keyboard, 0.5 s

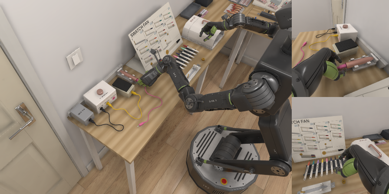R 361 934 1166, -55 80 -26, -42 0 91, 17, tips 15 25 125, 15 70 126, 6 43 74, -10 40 66, -21 39 60. L -28 1081 937, -50 80 34, 57 0 82, 15, tips 16 -26 124, 15 -68 125, 7 -44 71, -10 -41 62, -22 -39 56. Base. Camera 1119, 1 80 60, 100 -1 0

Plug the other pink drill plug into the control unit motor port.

R> x1 L> d24 r39 s20 e3 z2 thumb -1 2 0 middle 0 0 3 ring 0 0 2 little 0 1 4
